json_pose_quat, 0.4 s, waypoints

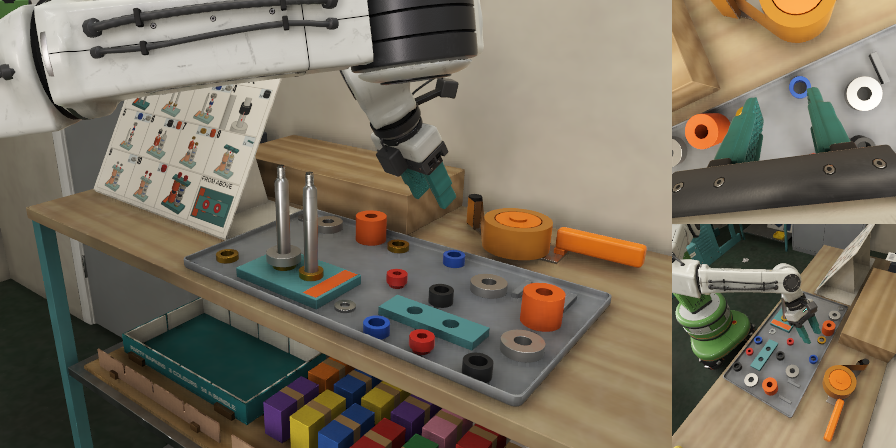R 943 19 124, 54 -4 -84, -7 -100 0, 45. Camera 248 -585 432, 60 71 -37, 76 -64 0
{"arm": {"position": [0.943, 0.019, 0.124], "rotation": [0.010, 0.959, -0.033, 0.281], "gripper": 0.045}}

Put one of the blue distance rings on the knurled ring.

{"arm": {"position": [0.978, -0.003, 0.064], "rotation": [-0.004, 0.959, 0.003, 0.283]}}
